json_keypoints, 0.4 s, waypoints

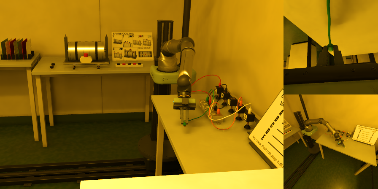R 887 -85 887, 70 -12 -70, 17 99 0, 13. Base. Camera 2217 -485 1545, -93 12 -35, 12 99 2
{"arm": {"points": [802.7, -70.6, 971.2, 884.0, -101.0, 886.8, 889.6, -68.9, 886.9]}, "base": [0.0, 0.0, 0.000]}

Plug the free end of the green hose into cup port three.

{"arm": {"points": [783.8, -42.0, 1050.0, 861.4, -58.8, 959.5, 858.6, -39.4, 955.7]}, "base": [0.0, -0.1, 0.000]}
